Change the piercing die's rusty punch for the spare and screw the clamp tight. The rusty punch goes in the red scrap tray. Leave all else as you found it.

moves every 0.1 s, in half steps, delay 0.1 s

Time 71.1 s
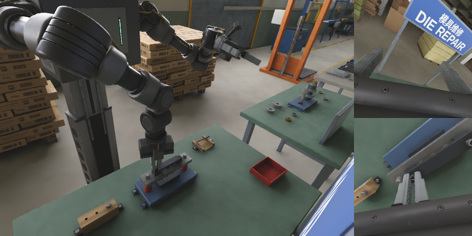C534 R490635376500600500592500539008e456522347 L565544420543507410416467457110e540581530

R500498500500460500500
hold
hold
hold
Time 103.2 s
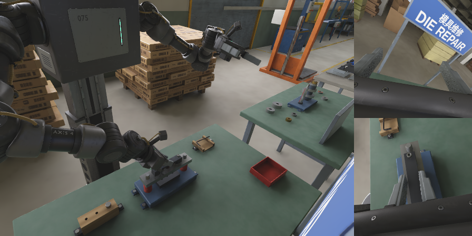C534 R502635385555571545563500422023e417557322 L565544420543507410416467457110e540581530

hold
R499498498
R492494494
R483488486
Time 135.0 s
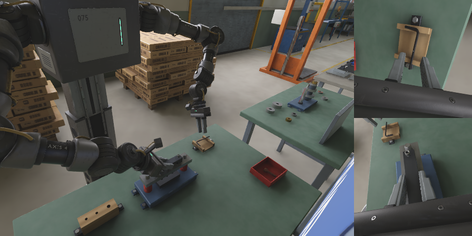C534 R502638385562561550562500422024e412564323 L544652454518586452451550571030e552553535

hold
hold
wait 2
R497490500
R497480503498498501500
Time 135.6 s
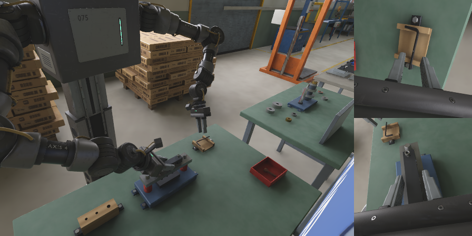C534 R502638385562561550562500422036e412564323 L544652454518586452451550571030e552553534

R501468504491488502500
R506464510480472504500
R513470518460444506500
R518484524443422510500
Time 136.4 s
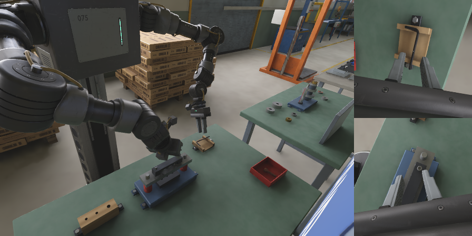C534 R506632390525587542596483477036e442538333 L544652454518586452451550571030e552553534

R521492509432434519500
R515492505448454516500e577466629
R507496502471476509500
hold
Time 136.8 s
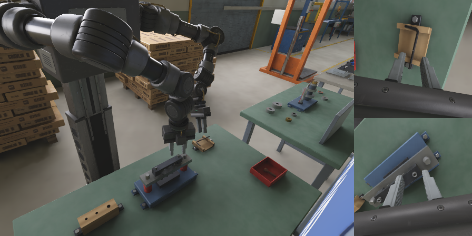C534 R510630392502600505596497527036e465524362 L544652454518586452451550571030e552553534

hold
hold
hold
hold
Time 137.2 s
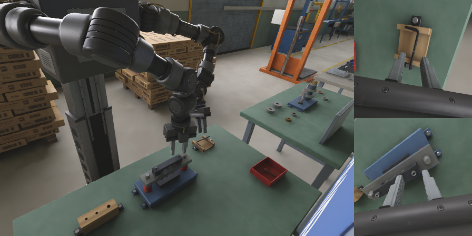C534 R510630392500600500595500531036e467524365 L544652454518586452451550572030e552553535

hold
R501502502
R501502502
hold
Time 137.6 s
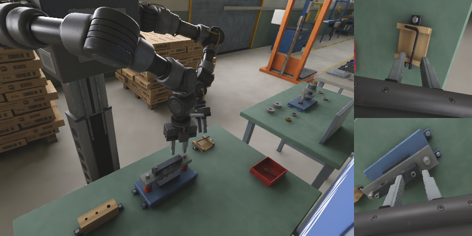C534 R510630392500600500595500531036e467524365 L544652454518586452451550571030e552553535

hold
R500504500500484500482
R500512497500470500500
R500518497500460500500
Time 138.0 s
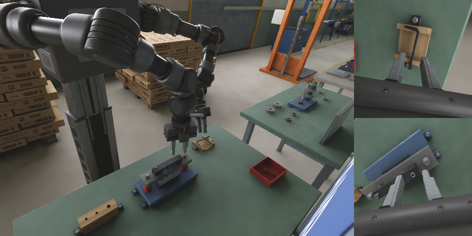C534 R511630393500600500594500533036e468524366 L544652454518586452451550571030e552553535

R500522497500458500500
R499518498500458500500
R500512500500460500500
R500506500500474500500
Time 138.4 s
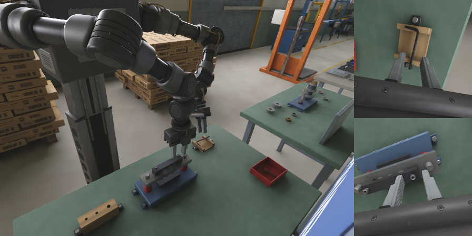C534 R511634392500600500582500557036e468525368 L544652454518586452451550571030e552553535

R500502500
R499500498500498500500
hold
hold
hold
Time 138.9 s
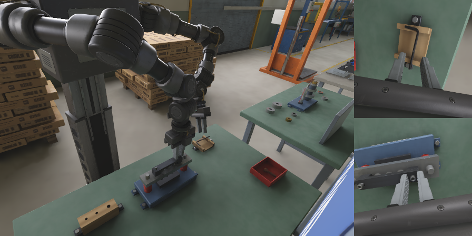C534 R511635392500600500575500566018e469525369 L544652454518586452451550571030e552553535

hold
hold
hold
R499498498
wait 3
R500500500500548500482
R502502499500596500500
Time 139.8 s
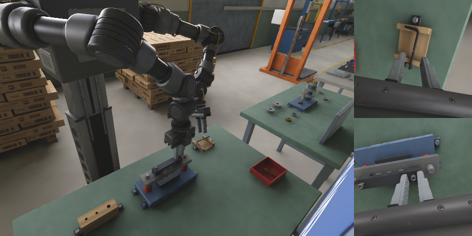C534 R510635392500600500576500565018e469524368 L544652454518586452451550571030e552553535

R502502499500628500500
R500500500500632500500
R500500500500632500500
R500500500500630500500
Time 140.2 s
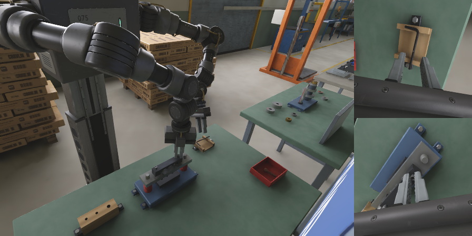C534 R511635392500600500600500491008e467530365 L544652454518586452451550571030e552553535

R500500500500632500500
R500500500500632500500
R500500500500632500500
R502500499500632500500
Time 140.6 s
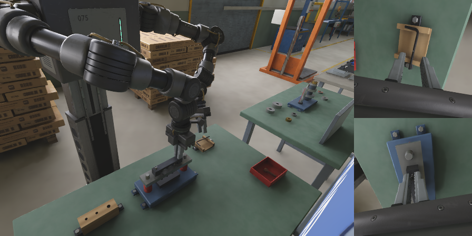C534 R510635392500600500558500418008e465537362 L544652454518586452451550571030e552553535

R502500499500632500500
R502500499499632498500e495518497
R502500499499634498500e500500500
R500500497500632500500
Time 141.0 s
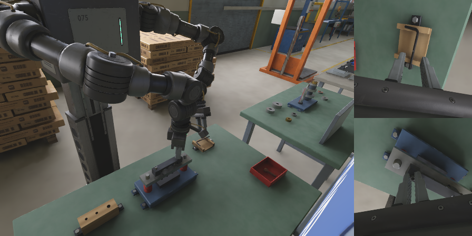C534 R510635392500600500475500403008e464544361 L544652454518586452451550571030e552553535

R500500497500632500500e504498502
R500500497500634500500e504496502
R500500497500632500500e505494503
R500502497500632500500e500498500
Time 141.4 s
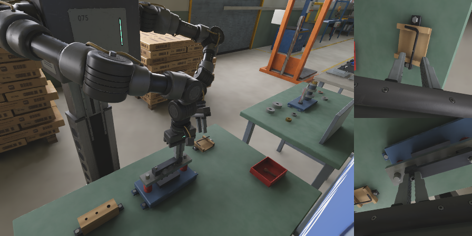C534 R511635392500600500410500456008e464543361 L544652454518586452451550571030e552553535

R500502497500632500500e501500502
R500502497498634501500e500502503
R500502497498632501500e500500503
R500502497500632500500e500502500
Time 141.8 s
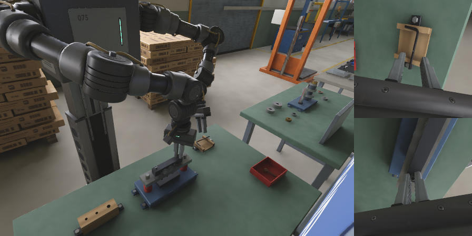C534 R511635392500600500408500540008e464543361 L544652454518586452451550571030e552553535

R499502496500632500500e497500497
R499502496500634500500e499500498
R497502497500632500500e499502498
R497502497500632500500e504500502
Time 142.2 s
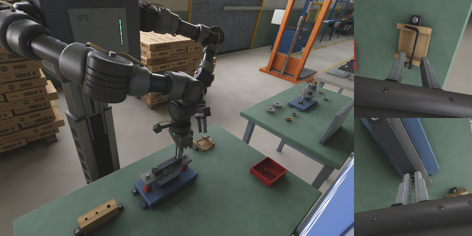C534 R511635392500600500471500596008e464543361 L544652454518586452451550571030e552553535

R499502498500632500500
R499502498501624502500
R499502498501586502500
hold
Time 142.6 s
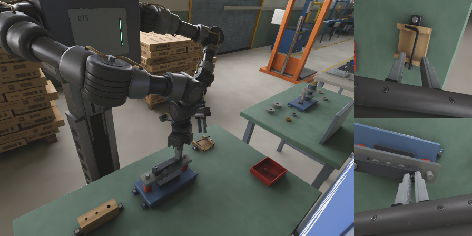C534 R511635392500600500551500586008e463546361 L544652454518586452451550571030e552553535

hold
hold
R499500498500450500510e503484500
R499500498500400500507
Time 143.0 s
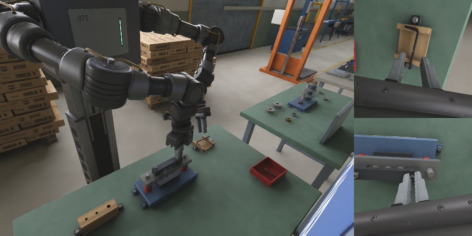C534 R511635392500600500557500582008e463547361 L544652454518586452451550571030e552553535

R500500500500368500500e511460506
R498498501500362500500
R498498501500362500500
R498498501500362500500
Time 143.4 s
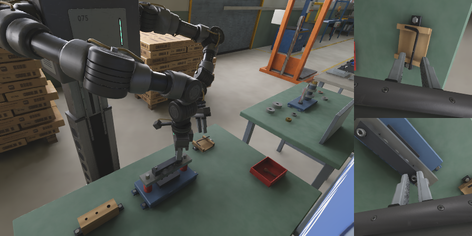C534 R511635392500600500478500598015e465541361 L544652454518586452451550571030e552553535

R500500500500362500500e509458513
R502498499500362500500
R500498500500364500500
R498498501502364499500e504480505
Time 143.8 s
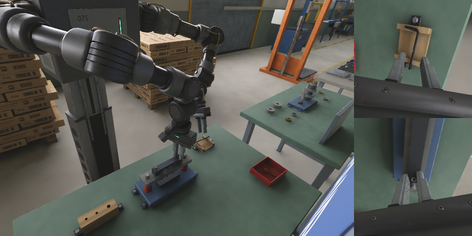C534 R511635392500600500410500543015e466534364 L544652454518586452451550571030e552553535

R500500500502364499500e503494500
R500500500500362500500e498500501
R499502498500364500500e500504500
R500498500500364500500e500500500
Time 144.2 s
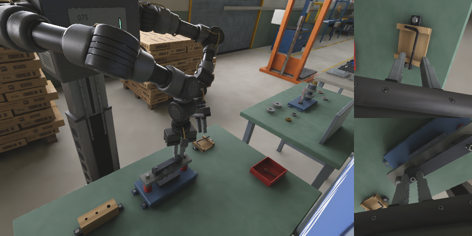C534 R511635392500600500410500456015e467531365 L544652454518586452451550571030e552553534

R498500501500364500500e500500500
R500498500500364500500e498498501
R500500500502364499500e500502497
R500500500502362499500e497500497
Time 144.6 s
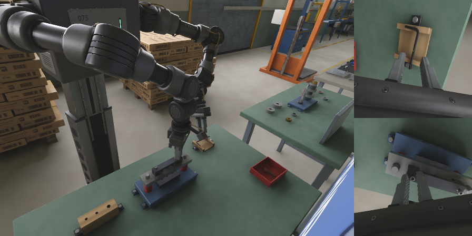C534 R511635392500600500477500403015e467531365 L544652454518586452451550571030e552553535

R500500500502362499500e500502497
R499500498499362498500e502500499
R500500500500362500500e501502502
R500500500500362500500e501500502
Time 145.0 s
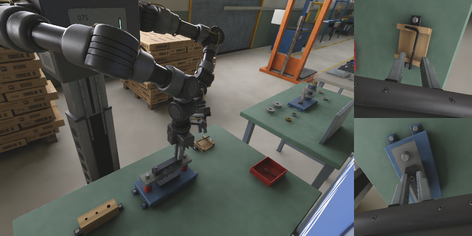C534 R511635392500600500563500422015e467531364 L544652454518586452451550571030e552553534

R500498500500364500500e501498502
R497500500500362500500e503494503
R500498500500364500500
R500502500500364500500
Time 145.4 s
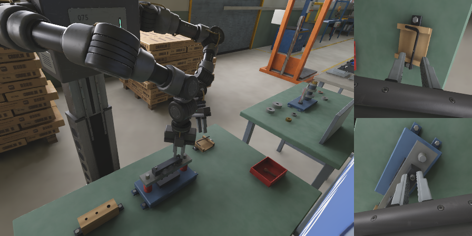C534 R511635392500600500600500500015e467531365 L544652454518586452451550571030e552552534

R500500500500382500500
R500500500500398500500
R498500501502412499500e512456535
R500498500502438499500e511454538
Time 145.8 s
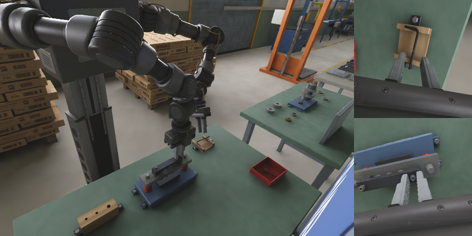C534 R511635392500600500573500568015e469525368 L544652454518586452451550571030e552553535

hold
R499498498500494500500
hold
hold
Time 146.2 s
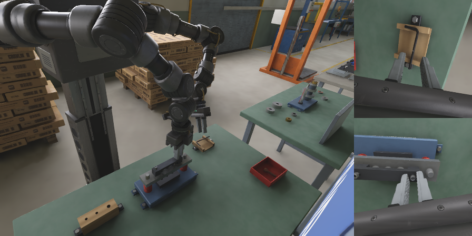C534 R511635392500600500558500582015e470520373 L544652454518586452451550571030e552553535

hold
R500502503500550500484e492532472
R500502503500600500500e486552456
R500502500500632500500
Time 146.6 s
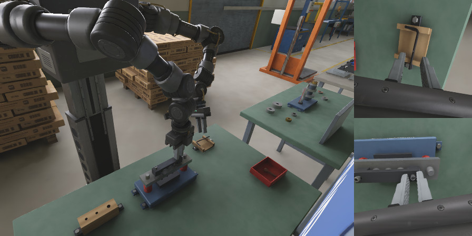C534 R511635392500600500572500570013e470521372 L544652454518586452451550571030e552553535

R502500499500636500500e485560465
R502500499500638500500
R500500497500638500500
R500500497500638500500
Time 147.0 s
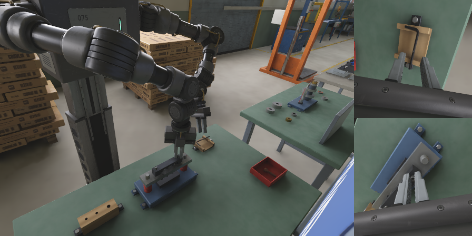C534 R511635392500600500599500488009e467532364 L544652454518586452451550571030e552553534

R500500497500636500500
R500500497500636500500e492530491
R500500497500638500500
R500500497500636500500
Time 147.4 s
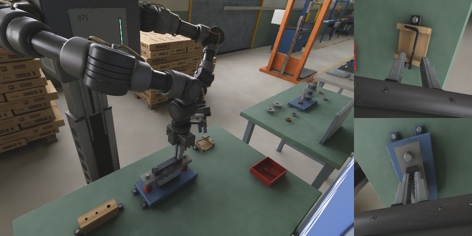C534 R511635392500600500553500415009e465539362 L544652454518586452451550571030e552553535

R499500498500638500500e493520495
R499500498500636500500e500504500
R499500498500636500500e500500500
R499500498500636500500e500504500
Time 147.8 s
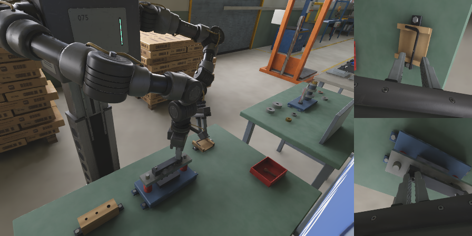C534 R511635392500600500466500406009e464543361 L544652454518586452451550571030e552552535

R499500498500638500500e500502500
R500500500500638500500e503496503
R500500500500636500500e503496503
R500500500500636500500e501500502
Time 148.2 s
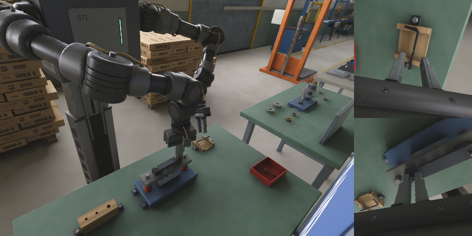C534 R511635392500600500405500468008e464543361 L544652454518586452451550571030e552553534

R500500500501638502500e501498502
R500500500501638502500e501500502
R500500500500638500500e501500502
R502500499500638500500e500500500
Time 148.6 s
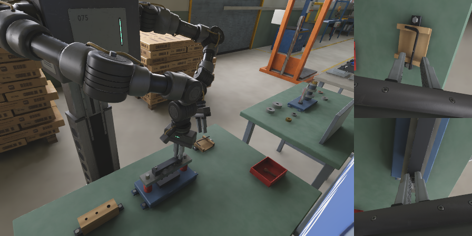C534 R511635392500600500416500554008e464543361 L544652454518586452451550571030e552553535

R502500499500638500500e501500502
R502500499500638500500e501500502
R502500499500636500500
R502500499500636500500e500506500
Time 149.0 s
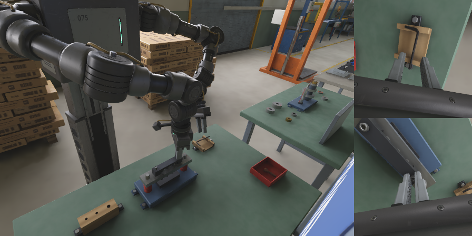C534 R510635392500600500490500599008e464543361 L544652454518586452451550571030e552553535

R502500499500628500500
R502500499499586498500
R502500499499542498500
hold
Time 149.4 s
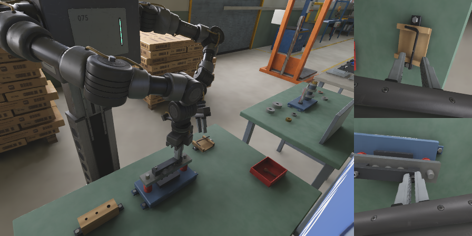C534 R510635392500600500557500582008e463546361 L544652454518586452451550571030e552553535

hold
hold
R502500499500448500510
R502500499500398500507e504472502
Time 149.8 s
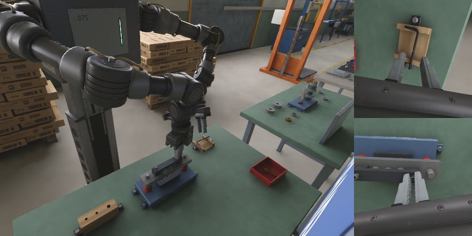C534 R510635392500600500558500582008e463546361 L544652454518586452451550571030e552553535

R502500499500366500500
R502500499500362500500
R500498500500362500500e509462508
R498498501500362500500
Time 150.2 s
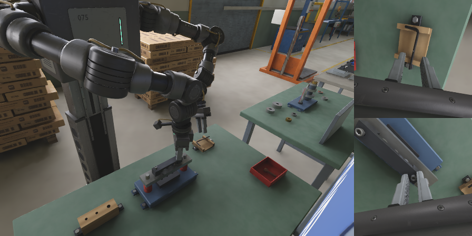C534 R511635392500600500478500598015e465541362 L544652454518586452451550571030e552552534

R498498501500362500500
R498500501500362500500e506460513
R499500498500362500500e508468512
R499500498500364500500e507480508
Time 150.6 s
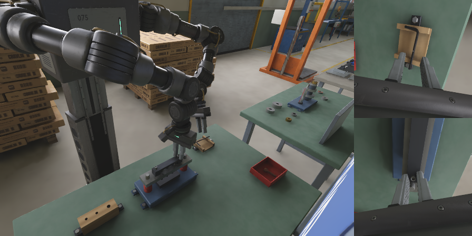C534 R511635392500600500410500543015e467534364 L544652454518586452451550571030e552553534

R500500500500364500500e503496503
R500500500500362500500e500502500
R500498500500362500500e496500498
R500500500500364500500e500500500
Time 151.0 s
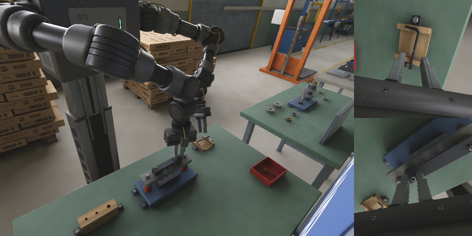C534 R511635392500600500410500456015e467531365 L544652454518586452451550571030e552552534

R500500500500364500500e497498500
R500500500500362500500e501496502
R500500500500362500500e500500500
R500498500500362500500e499502498
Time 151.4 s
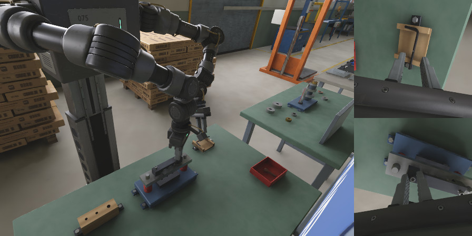C534 R511635392500600500478500402015e467531365 L544652454518586452451550571030e552553535

R499498498500364500500e500502497
R499500498500362500500e497496500
R498502501500362500500e501498502
R501500502500362500500e501500502
